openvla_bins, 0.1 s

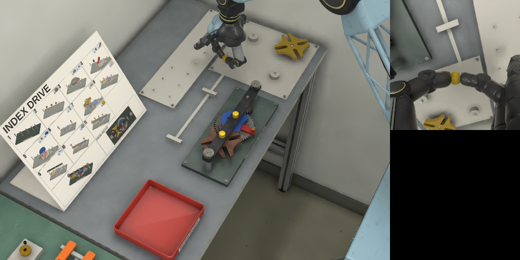R 94 -222 1842, -3 59 80, -62 -64 45, 12, tips 0 -18 157, 30 101 174, 0 17 160, -30 101 174. Base. Camera 1371, 0 -63 -78

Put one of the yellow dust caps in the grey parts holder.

122 119 141 127 119 117 0 128 128 128 128 128 128 128 128 128 128 128 128 128 128 128
